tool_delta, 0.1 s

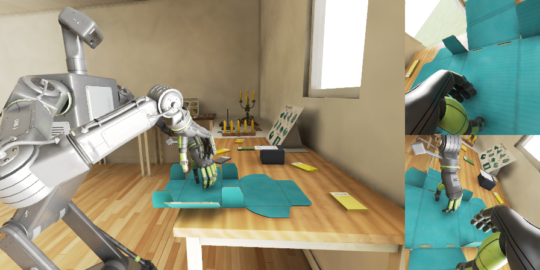R -33 188 599, 5 99 10, 54 -11 83, 74, tips 15 2 125, 21 92 126, 4 91 125, -12 92 122, -27 94 108. L -20 342 794, 1 100 -1, -54 1 84, 42, tips 15 -21 124, 21 -78 125, 4 -78 125, -12 -78 122, -27 -80 109. Base. Camera 360, -1 18 98, 100 4 0

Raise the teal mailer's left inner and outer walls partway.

R515519513503498512504t500498500i500502500m500502500r500502500l500501500 L499513494501500501501t501502501i500502500m500500500r500500500l500500500 B500500500
